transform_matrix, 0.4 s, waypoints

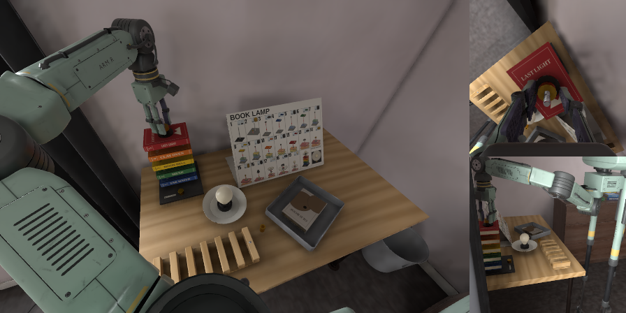R 790 27 280, 0 0 -100, 82 -58 0, 43. Base. Head -20 44. Camera 234 -27 621, 68 -24 -70, -33 -94 0
matrix: 0.577 0.817 -0.003 0.790 0.817 -0.577 -0.001 0.027 -0.003 -0.002 -1.000 0.280; gripper: 0.043
base: 0.000 0.000 0.000
head: -0.340 0.769

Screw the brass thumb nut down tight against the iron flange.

matrix: -0.303 0.953 -0.001 0.789 0.953 0.303 -0.006 0.028 -0.005 -0.003 -1.000 0.280; gripper: 0.038
head: -0.340 0.768
